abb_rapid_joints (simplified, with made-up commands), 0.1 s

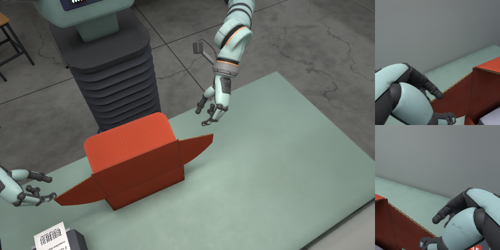R joints 37 53 -12 85 99 -77 51, 569 -295 260, -3 62 -79, 100 -4 -7, 15, tips 13 20 104, 13 59 105, 5 37 62. L joints 59 46 -45 87 91 -61 65, 578 88 263, -14 -59 -80, -99 15 6, 15, tips 13 -20 104, 13 -58 105, 6 -37 62. Torso joints 330. Base. Camera 916 -137 800, -51 28 -82, 50 87 -2
T_ROB_R: MoveAbsJ [36.7,52.6,-12.1,84.6,99.2,-76.8,51.3], v10, fine, tool0;
T_ROB_R: g_MoveTo 14.8;
T_ROB_R: Set_thumb [12.8,20.5,104.4];
T_ROB_R: Set_index [12.6,59.1,105.1];
T_ROB_R: Set_middle [5.4,36.8,62.1];
T_ROB_L: MoveAbsJ [59.0,45.7,-45.4,86.7,90.7,-61.4,65.0], v10, fine, tool0;
T_ROB_L: g_MoveTo 14.8;
T_ROB_L: Set_thumb [12.6,-20.1,104.1];
T_ROB_L: Set_index [12.6,-58.2,105.1];
T_ROB_L: Set_middle [5.5,-36.8,61.9];
Set_torso [329.5];
Set_base [0.0,0.0,0.0];

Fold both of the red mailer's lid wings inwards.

T_ROB_R: MoveAbsJ [36.5,52.7,-12.0,85.0,99.2,-76.8,51.5], v20, fine, tool0;
T_ROB_R: g_MoveTo 14.7;
T_ROB_R: Set_thumb [12.6,20.5,104.4];
T_ROB_R: Set_index [12.7,59.5,105.2];
T_ROB_R: Set_middle [5.4,37.0,61.8];
T_ROB_L: MoveAbsJ [60.4,42.9,-44.4,78.2,94.9,-60.8,57.5], v400, fine, tool0;
T_ROB_L: g_MoveTo 15.3;
T_ROB_L: Set_thumb [12.6,-19.9,104.1];
T_ROB_L: Set_middle [5.5,-36.8,61.7];
Set_base [0.1,-0.1,0.0];
